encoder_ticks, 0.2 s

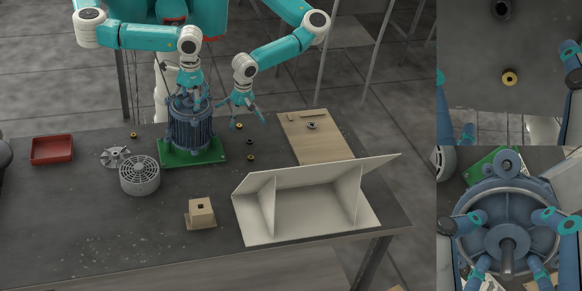R joints 89 18 -73 76 88 -90 -30, 459 17 217, 0 0 -100, -26 96 0, 66, tips 0 -40 123, 39 0 123, 0 40 123, -40 0 123. L joints 55 52 -74 115 -114 80 36, 368 210 55, 0 0 -100, 79 -62 0, 126, tips 0 72 123, 92 0 112, 0 -72 123, -95 0 110. Torso joints 468. Base. Camera 1606 -150 1118, -71 16 -69, 19 98 4
3060,2252,1220,2915,3052,1027,1706,66,0,-40,123,39,0,123,0,40,123,-40,0,123,2671,2642,1207,3353,749,2953,2457,126,0,72,123,92,0,112,0,-72,123,-95,0,110,468,0,0,2048

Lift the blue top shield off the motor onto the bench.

3060,2252,1220,2915,3052,1027,1706,65,0,-37,123,37,0,123,0,37,123,-37,0,123,2671,2642,1207,3353,749,2953,2457,126,0,67,123,96,0,109,0,-69,123,-97,0,108,468,0,0,2048
